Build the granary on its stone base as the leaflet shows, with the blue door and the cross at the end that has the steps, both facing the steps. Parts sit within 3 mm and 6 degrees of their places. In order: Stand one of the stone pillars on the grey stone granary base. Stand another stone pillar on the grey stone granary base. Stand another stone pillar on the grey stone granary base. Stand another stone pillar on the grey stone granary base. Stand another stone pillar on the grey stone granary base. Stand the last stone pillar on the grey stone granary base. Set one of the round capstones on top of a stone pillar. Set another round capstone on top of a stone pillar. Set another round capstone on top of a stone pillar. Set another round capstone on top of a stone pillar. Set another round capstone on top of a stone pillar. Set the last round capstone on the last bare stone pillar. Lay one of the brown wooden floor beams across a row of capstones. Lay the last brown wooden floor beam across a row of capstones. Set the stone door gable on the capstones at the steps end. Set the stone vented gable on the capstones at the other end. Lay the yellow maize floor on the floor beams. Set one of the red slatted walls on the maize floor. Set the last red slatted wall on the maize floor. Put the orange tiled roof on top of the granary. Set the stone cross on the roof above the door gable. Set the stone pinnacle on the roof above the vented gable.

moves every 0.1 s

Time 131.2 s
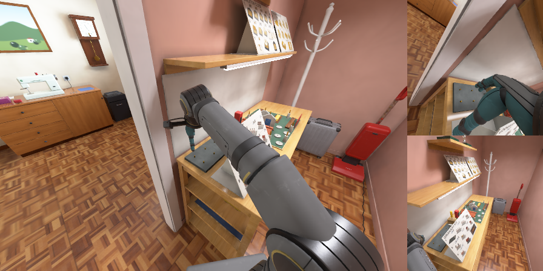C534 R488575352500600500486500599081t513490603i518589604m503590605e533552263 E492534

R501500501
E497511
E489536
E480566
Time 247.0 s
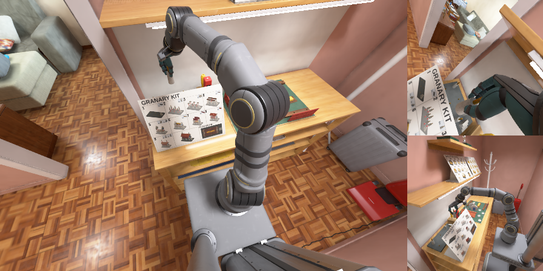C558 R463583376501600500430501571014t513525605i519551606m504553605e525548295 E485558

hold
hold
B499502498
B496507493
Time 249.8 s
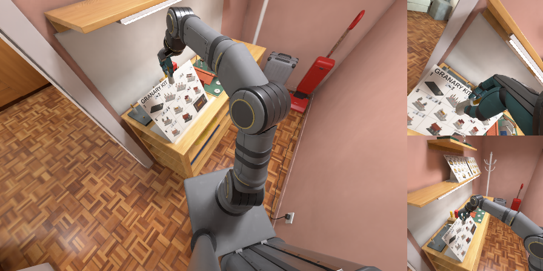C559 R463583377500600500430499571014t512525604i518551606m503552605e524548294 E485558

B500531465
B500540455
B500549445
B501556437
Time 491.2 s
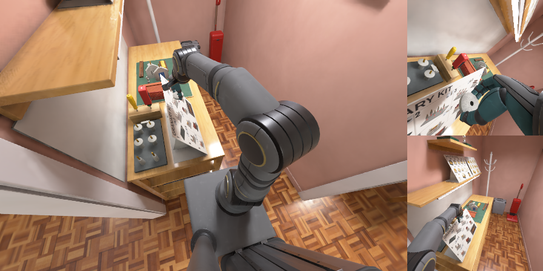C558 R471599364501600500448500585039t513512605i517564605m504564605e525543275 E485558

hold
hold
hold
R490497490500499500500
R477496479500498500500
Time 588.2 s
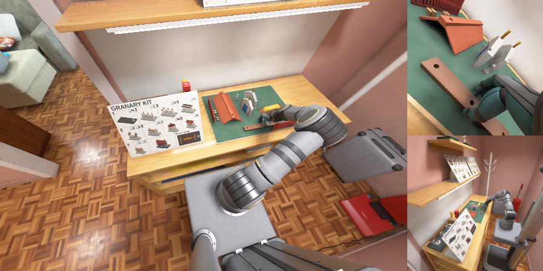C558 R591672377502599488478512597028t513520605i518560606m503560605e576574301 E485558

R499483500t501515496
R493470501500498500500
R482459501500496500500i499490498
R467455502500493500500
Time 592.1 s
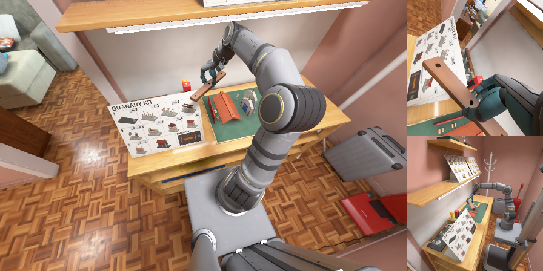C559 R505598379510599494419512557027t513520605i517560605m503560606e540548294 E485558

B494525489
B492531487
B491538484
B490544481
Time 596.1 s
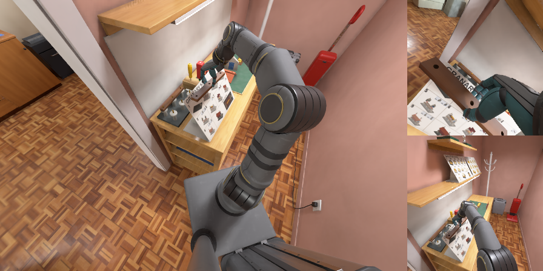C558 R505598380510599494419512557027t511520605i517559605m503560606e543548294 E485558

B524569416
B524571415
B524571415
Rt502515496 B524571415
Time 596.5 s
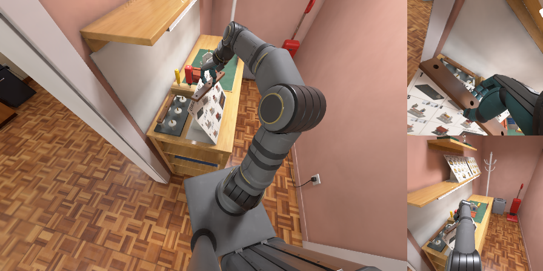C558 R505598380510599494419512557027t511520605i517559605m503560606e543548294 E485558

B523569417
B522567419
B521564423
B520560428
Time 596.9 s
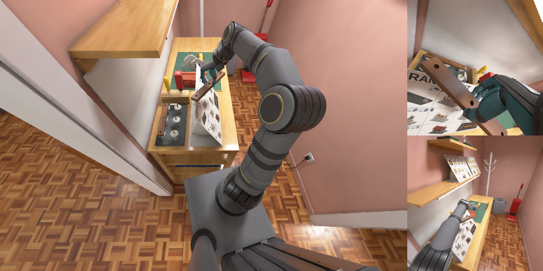C558 R505598380510599494419512557027t512520605i517559605m503560606e540548294 E485558

B518556433
B516551439
B514545446
B512539454
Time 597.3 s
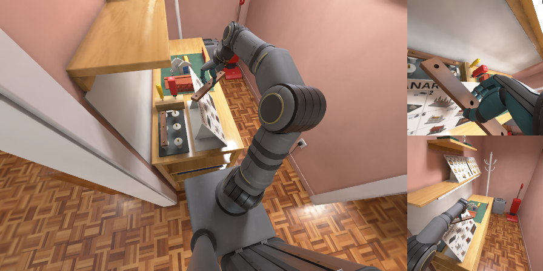C558 R505598380510599494419512557027t512520605i517559605m503560606e542548294 E485558

B510532461
B507525470
B505517479
B503510488
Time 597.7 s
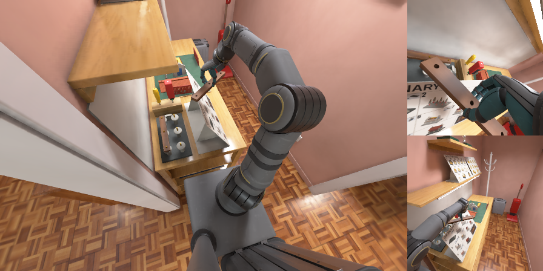C558 R506598380510599494419512557027t512520605i517559605m503560606e541548294 E485558

hold
hold
hold
R487497495501495502500
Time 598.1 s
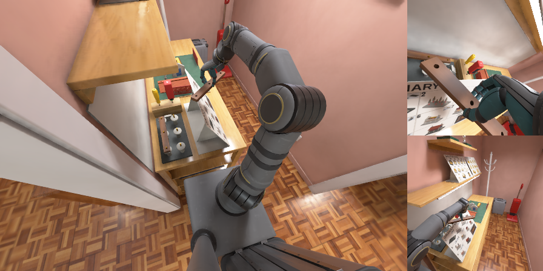C558 R505598379510599494419512557027t512520605i517559605m503560606e540548294 E485558

R472495490503490504500
R456493484505484506500t503515497m501494498
R447492481505481507500
R442492479505479508500
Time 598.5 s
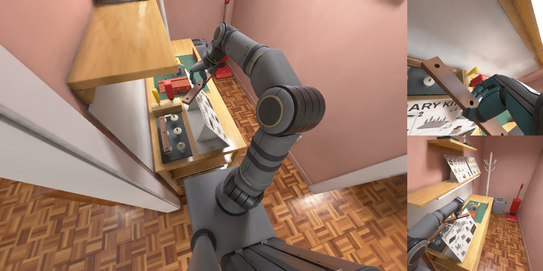C558 R494597376506600499411506546027t513520605i517559605m503560606e538547292 E485558

R440493479505479509500
R440499478506481509500
R442508477506485509500
R448522478506491508500
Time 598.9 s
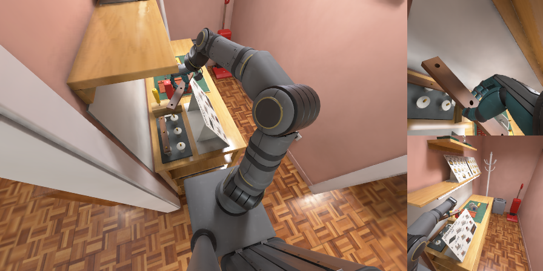C558 R473597368495600506403494524027t513520605i517559605m504559605e537547292 E485558

R455536480506498507500
R466548483506506506500t500515496
R475555486505513504500
R484556490503519503500
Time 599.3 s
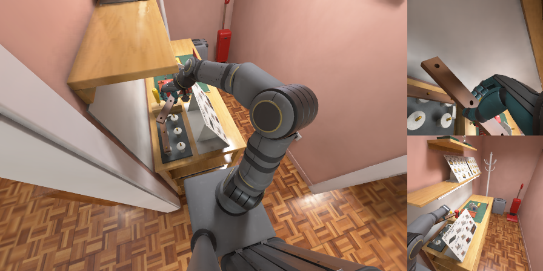C558 R461611363489599512405486530027t513520605i517559605m504559605e535546291 E485558

R488552493501522502500
R492543496498524502500
R494535498496525502500
R495526500494525503500
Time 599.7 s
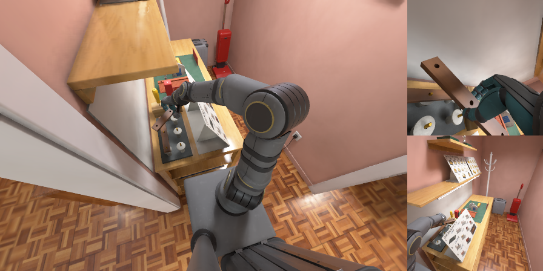C558 R458625361491599512416486553027t513520605i517559605m504559605e531546291 E485558

R496519501493524503500
R497513502492523504500
R498509503492523505500
R499506503492523506500
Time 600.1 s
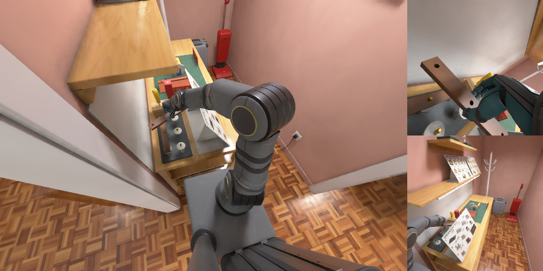C558 R457630361489599507431488571027t513520605i517559605m504559605e525546290 E485558

R500504503492523507500
R500503503492522508500
R501503503492522508500
R501503504492522508500
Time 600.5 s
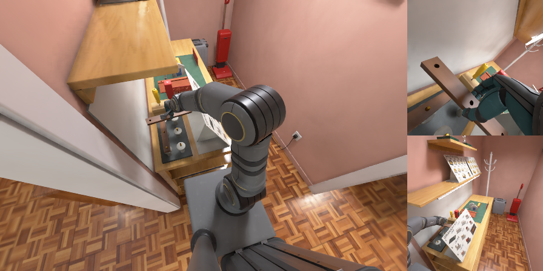C558 R456632362481598501454491588027t513520605i517559605m504560605e520546288 E485558

R501503504493523509500
R500503504493523509500
R500503503494523509500
R501503502495523509500
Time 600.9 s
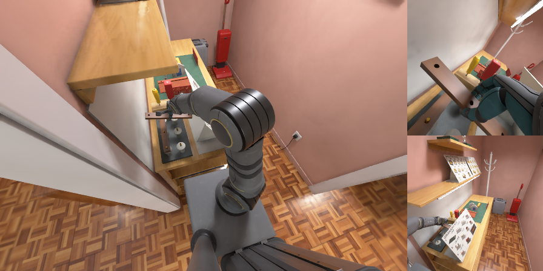C558 R456633363472596499478495597027t513520605i517559605m504560605e515546285 E485558

R501503502496523509500
R501503501496523508500
R501503501497524507500
R502502500497524505500
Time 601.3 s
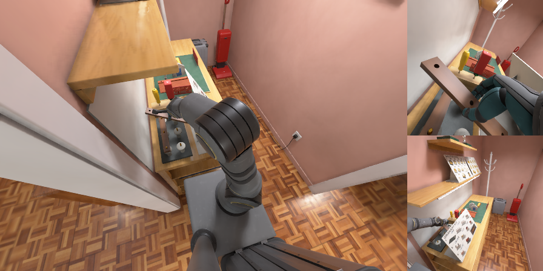C558 R456634363464593503504498600027t513520605i517559605m504560605e509547281 E485558

R502502500498525504500
R502501499498525502500
R502501499498525501500
R502501498497525499500
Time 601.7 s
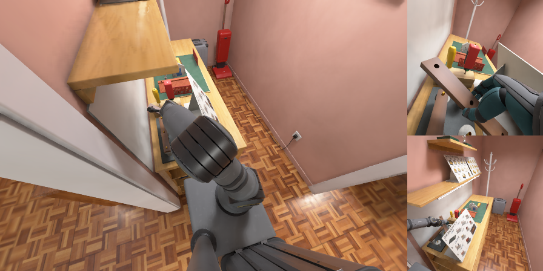C558 R456635363463593509527501596027t513520605i517559605m504560605e500550274 E485558

R503501497496524498500
R504502496495524496500
R504502496494524496500
R504502496494523494500
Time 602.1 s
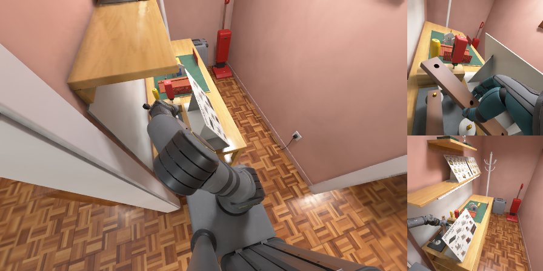C558 R457635362469594514552504585027t513520605i517559605m504560605e493555270 E485558

R505501496493523494500
R505501495491522494500
R505502495490522494500
R505503495490522495500
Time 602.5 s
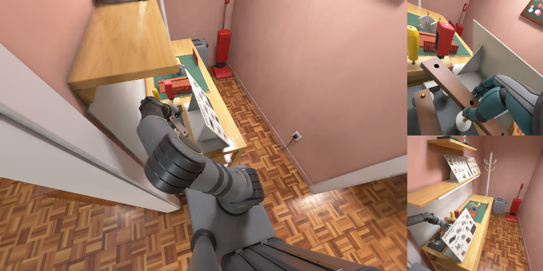C558 R459636360479597512572507569027t513520605i517559605m504560605e487559271 E485558

R505503495490522495500
R505505495489522496500
R506506495489522496500
R506509496489521497500
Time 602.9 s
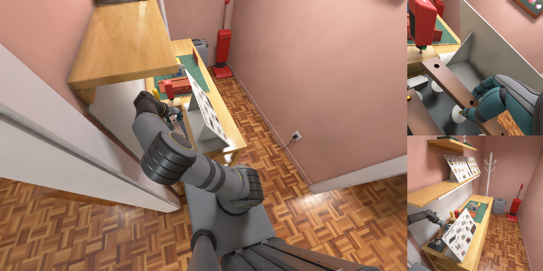C558 R461638358487599504588510546027t513520605i517559605m504560605e482564276 E485558

R506512497490519498500
R505516497492515499500
R504519499494511500500
R503518499
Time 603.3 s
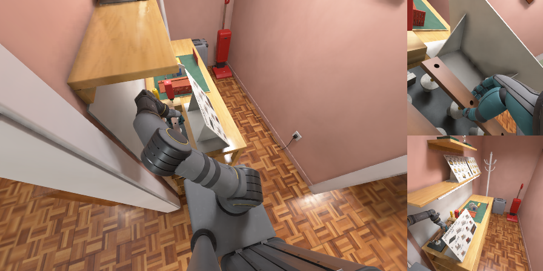C558 R462643357488599498595512530027t513520605i517559605m504560605e479569281 E485558

R502515500
R501509500499501500500
hold
R501502501
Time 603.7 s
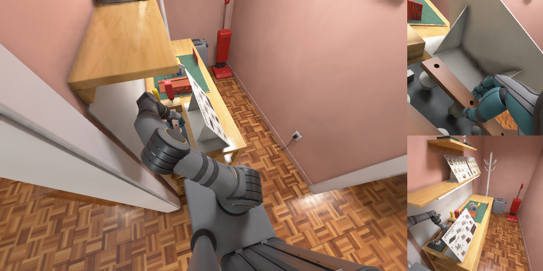C558 R462646357488599497595512528027t513520605i517559605m504560605e478570283 E485558

R501501501
hold
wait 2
R501499499500500499500
R501500498501499496500
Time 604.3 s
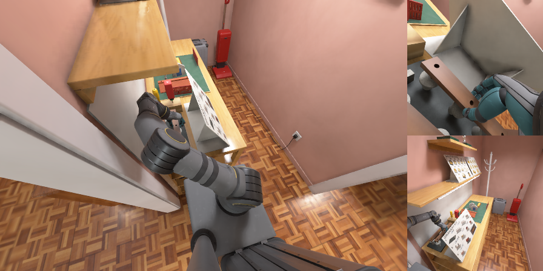C558 R462647357489599497595512528027t513520605i517559605m504560605e478571283 E485558

R502501497
R502502498501499496500
R502503499500499498500
R501503500
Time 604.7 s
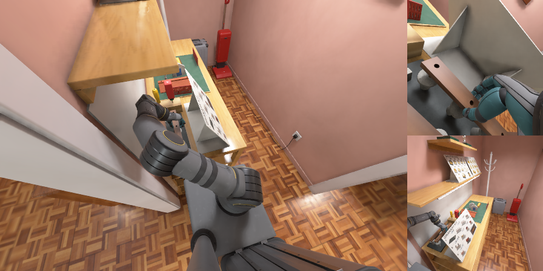C558 R463647356493600498595508529027t513520605i517559605m504560605e477572282 E485558

R501504500
R501504500
R501504500
R501505501
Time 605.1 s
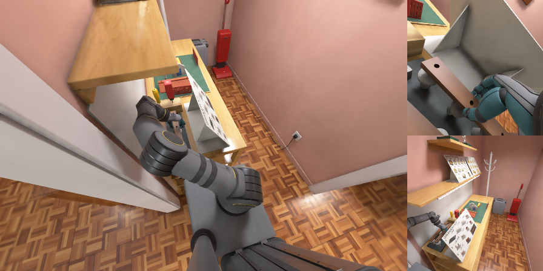C558 R463649356493600497595507530027t513520605i517559605m504560605e477572282 E485558

R501506501
R501507501
R501507500
R501507500
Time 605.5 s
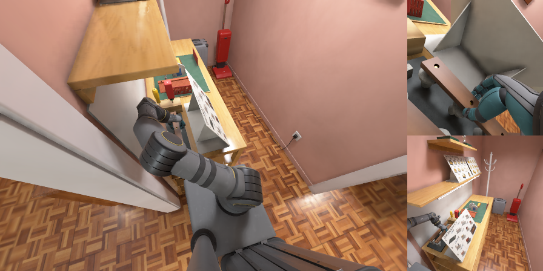C558 R463651356493600497595508530027t513520605i517559605m504560605e476573282 E485558

R501507500
R501507501
R501507501
R501507501
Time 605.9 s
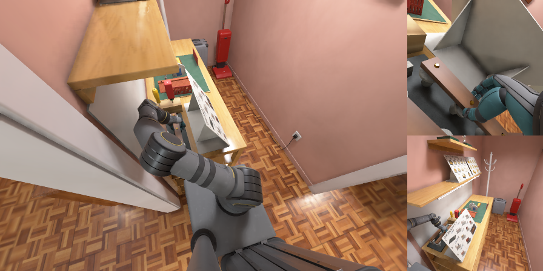C558 R463653356493600497595507530027t513520605i517559605m504560605e476574283 E485558

R501506500
hold
hold
R501500501i501491498m499495498
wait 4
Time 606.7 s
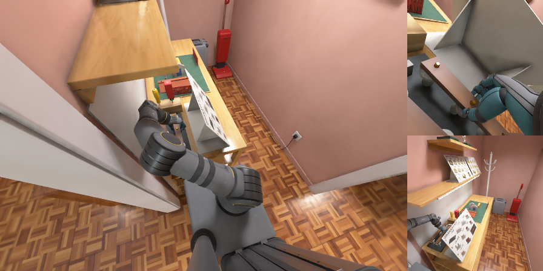C558 R463654356493600497595507530029t513518605i519560606m503560605e475575283 E485558

hold
Ri500492498
Rt501507499i500496500m500498500
Rt500499500i500501500m500501500
hold
Rt500498500i500502500m500502500
Rt500498500i500502500m500502500
Rt500497500i500503500m500503500
Rt500493500i500507500m500507500
Ri499506500
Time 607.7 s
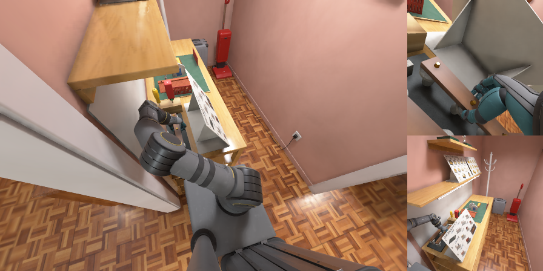C558 R463655356493600497595508530037t513514605i519564606m503564605e475575283 E485558

Rt500496500m501504500
hold
hold
hold
R501493500
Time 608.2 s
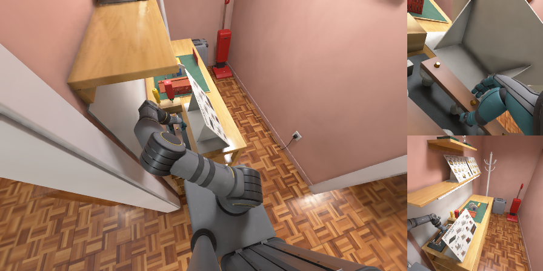C558 R463654356493600497595508530045t512511605i518568606m504568605e475575283 E485558

R501482500
R501474500501496501500
R502472501502489502500
R503477501503483503500
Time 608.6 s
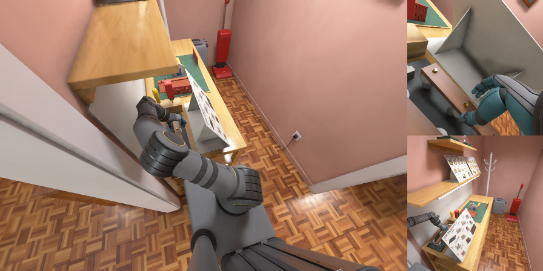C558 R463648356492600498594508533045t512510605i518568606m504568605e477571281 E485558

R504483500503479504500
R504489500503477504500
R504492500503476505500
R505494501503476505500
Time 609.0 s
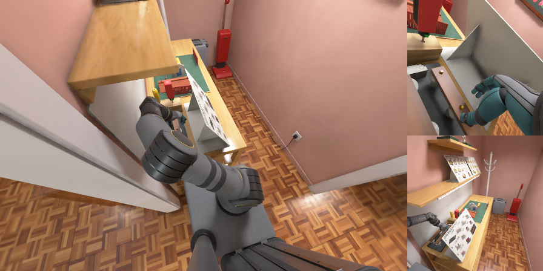C558 R464643356487599499581511558045t512510605i518568606m504568605e483563276 E485558

R504496501503476505500
R504497501503476505500
R504498501502476506500
R504498501502476506500
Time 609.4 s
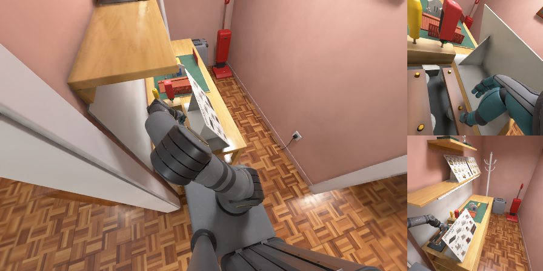C558 R464642356482598498562513577045t512510605i518568606m504568605e490557274 E485558

R505497501501477506500
R505497502501477506500
R505496502501477506500
R504493503501476506500
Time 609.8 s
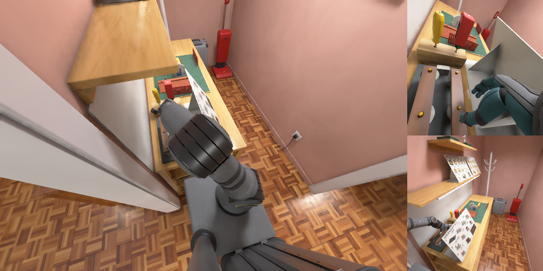C558 R465642356477597493539516591045t512510605i518568606m504568605e498551276 E485558

R504490504501476507500
R504484506501477507500
R504478508502477508500
R505467510504478509500
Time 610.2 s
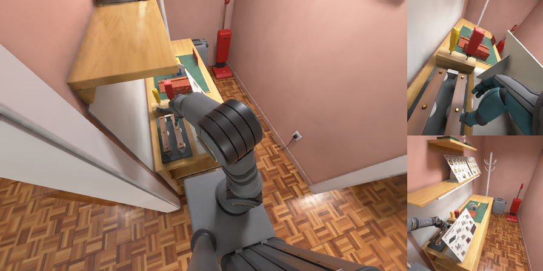C558 R466637358472595488514516598045t512510605i518568606m504568605e509547279 E485558

R505455513505480510500
R506446515507484510500
R506440517508489510500
R509439519508494509500
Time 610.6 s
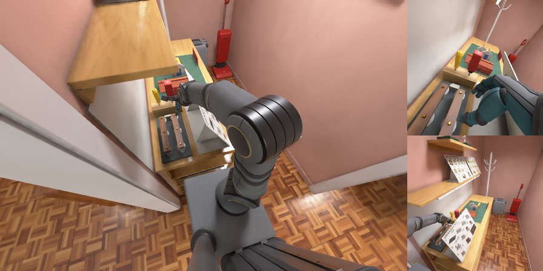C558 R467622362465593489497511599045t512510605i518568606m504568605e522544279 E485558

R514440521508499509500
R523446523507504509500
R532454526506509508500
R543465527504514507500
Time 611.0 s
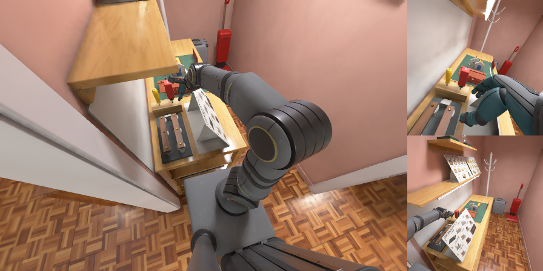C558 R474603370455589498499501600045t512510605i518568606m504568605e530543276 E485558

R550477528503518506500
R555487528502522505500
R557494527501523504500
R558498527501524503500
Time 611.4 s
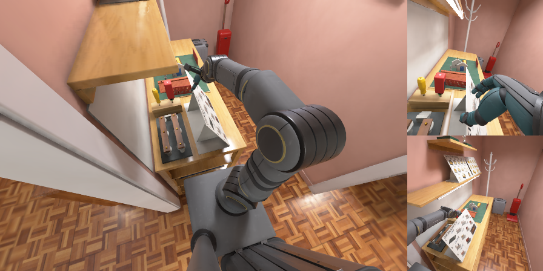C558 R491598379451587511522500598045t512510605i518568606m504568605e533543275 E485558

R558500526501524503500
R554500525501523502500
R549500522501521502500
R536500517500516501500
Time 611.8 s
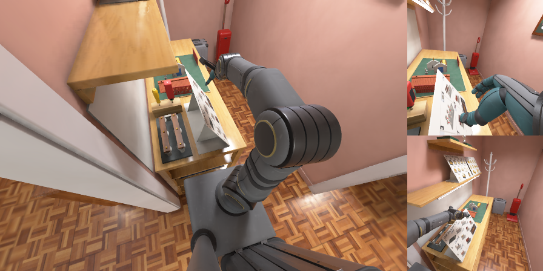C558 R508598387453585524545500589045t512510605i518568606m504568605e532543276 E485558

R522501510
R510500505
hold
hold
hold
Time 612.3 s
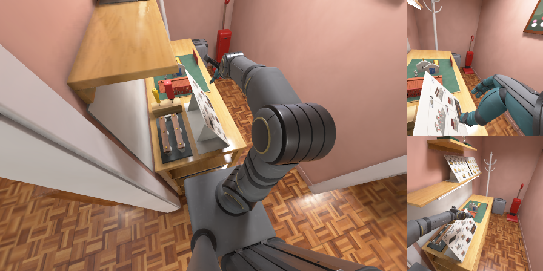C558 R512598389454585526550501587045t512510605i518568606m504568605e531543277 E485558

R500500501
B499496505
B497489512
B495482520
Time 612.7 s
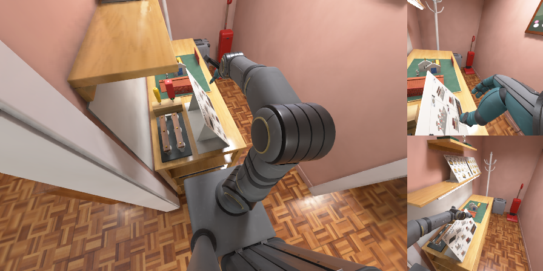C558 R512598389454585526550500587045t512510605i518568606m504568605e531543277 E485558

B494475528
B493468537
B492461544
B490455551
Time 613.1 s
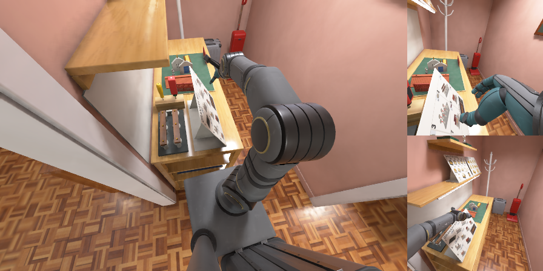C558 R512598389454585526550500587045t512510605i518568606m504568605e532543277 E485558

B489449558
B488444564
B488439569
B488435573
